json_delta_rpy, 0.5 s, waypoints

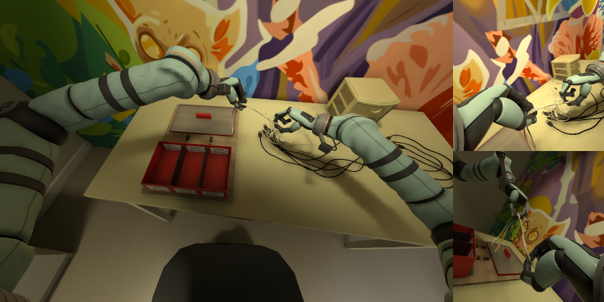R 536 -147 150, 14 62 -77, 67 51 54, 0, tips 14 36 91, 16 42 92, 5 38 53. L 542 -32 229, -8 -48 -87, -92 37 -12, 0, tips 10 -36 104, 18 -43 104, 4 -43 102. Base. Head 2 44. Camera 188 1 532, 55 2 -84, 3 -100 -1

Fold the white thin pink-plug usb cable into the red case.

{"right": {"position": {"x": 0.3, "y": -0.9, "z": -1.9}, "rotation": {"roll": -0.2, "pitch": 0.0, "yaw": -0.1}, "thumb": {"thumb_x": 4.1, "thumb_y": 18.3, "thumb_z": -13.4}, "index": {"index_x": 3.9, "index_y": -17.3, "index_z": -14.5}, "middle": {"middle_x": 0.0, "middle_y": 0.0, "middle_z": -0.1}}, "left": {"position": {"x": 0.2, "y": -0.1, "z": 0.8}, "rotation": {"roll": 0.5, "pitch": 0.0, "yaw": -0.2}, "thumb": {"thumb_x": 0.0, "thumb_y": -2.7, "thumb_z": -0.9}, "index": {"index_x": 0.0, "index_y": 0.8, "index_z": -0.2}, "middle": {"middle_x": 0.1, "middle_y": 2.7, "middle_z": -1.6}}, "base": {"forward": 0.0, "left": 0.1, "turn_left": 0.0}, "head": {"pan": -0.1, "tilt": -0.1}}
